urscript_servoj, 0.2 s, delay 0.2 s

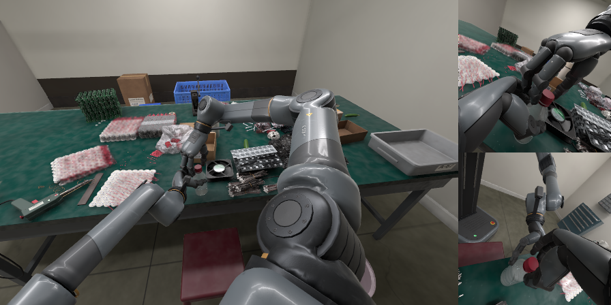R joints 56 95 -78 78 -35 75 72, 490 -417 886, 2 1 -100, 5 100 1, 41, tips 17 18 124, 26 75 125, 6 75 124, -13 40 67. L joints 71 -8 -72 52 -155 19 -65, 488 -413 836, -14 -87 -48, -99 16 -1, 40, tips 17 -17 123, 26 -73 125, 6 -75 125, -15 -70 121. Torso joints 568. Camera 100 -71 1337, 46 -65 -60, -82 -58 0
servoj([0.9754, 1.6600, -1.3612, 1.3539, -0.6108, 1.3176, 1.2636]) # right
rq_move(147) # right
set_thumb([0.017, 0.018, 0.124]) # right
set_index([0.026, 0.075, 0.125]) # right
set_middle([0.006, 0.075, 0.124]) # right
set_ring([-0.013, 0.040, 0.067]) # right
servoj([1.2386, -0.1337, -1.2585, 0.9097, -2.7012, 0.3376, -1.1272]) # left
rq_move(149) # left
set_thumb([0.017, -0.017, 0.123]) # left
set_index([0.026, -0.073, 0.125]) # left
set_middle([0.006, -0.075, 0.125]) # left
set_ring([-0.015, -0.070, 0.121]) # left
set_torso([0.568])

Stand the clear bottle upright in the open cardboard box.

servoj([1.1673, 1.4071, -1.4444, 1.0869, -0.9019, 1.7971, 0.6812]) # right
set_thumb([0.016, 0.018, 0.124]) # right
servoj([1.2411, -0.1339, -1.2604, 0.9083, -2.6947, 0.3364, -1.1282]) # left
rq_move(188) # left
set_thumb([0.020, -0.051, 0.113]) # left
set_index([0.025, -0.054, 0.120]) # left
set_middle([0.006, -0.062, 0.122]) # left
set_ring([-0.015, -0.066, 0.120]) # left
